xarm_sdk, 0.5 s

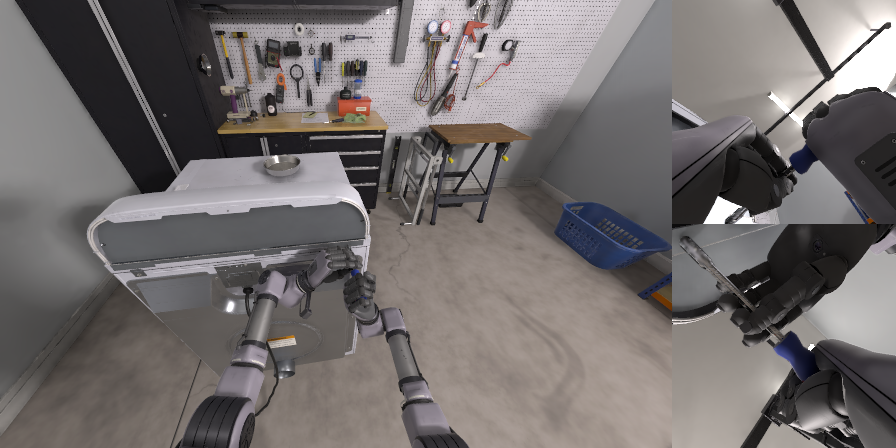R 559 -88 964, -5 -44 90, -3 90 43, 0, tips 19 62 110, 22 41 65, 5 37 66, -11 35 61, -27 36 55. L 637 -57 904, 18 -98 -3, 0 3 -100, 0, tips 14 -47 122, 21 -51 125, 5 -46 123, -11 -48 122, -30 -56 109. Base. Head 0 40. Camera 243 0 1385, 76 0 -64, 0 -100 0
right.set_servo_cartesian([559.1, -88.1, 963.7, 25.8, -3.1, 0.3])
right.set_gripper_position(0)
right.move_thumb(19.2, 61.8, 109.8)
right.move_index(21.5, 40.5, 65.0)
right.move_middle(5.0, 37.4, 66.1)
right.move_ring(-11.0, 35.1, 61.1)
right.move_little(-26.8, 36.1, 55.4)
left.set_servo_cartesian([636.8, -57.4, 903.5, -91.8, 0.1, -169.9])
left.set_gripper_position(0)
left.move_thumb(14.3, -47.2, 121.7)
left.move_index(20.8, -51.3, 125.4)
left.move_middle(5.0, -45.8, 123.5)
left.move_ring(-10.8, -47.9, 122.5)
left.move_little(-29.9, -55.6, 109.0)
base.move(0.0, 0.0, 0.0)
head.move(0.0, 40.0)

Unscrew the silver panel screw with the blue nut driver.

right.set_servo_cartesian([559.1, -69.5, 974.7, 5.7, -9.4, -0.8])
right.move_thumb(24.9, 82.1, 92.4)
right.move_index(21.4, 41.7, 58.6)
right.move_middle(5.0, 40.6, 61.1)
right.move_ring(-10.9, 39.3, 58.6)
right.move_little(-27.2, 38.1, 55.7)
left.set_servo_cartesian([641.4, -48.9, 906.4, -91.8, 0.1, -169.4])
left.set_gripper_position(2)
left.move_thumb(21.0, -81.6, 98.6)
left.move_index(18.7, -27.4, 112.1)
left.move_middle(5.0, -38.0, 117.8)
left.move_ring(-9.8, -41.1, 118.9)
left.move_little(-30.0, -53.2, 108.4)
base.move(0.1, 0.0, 0.0)
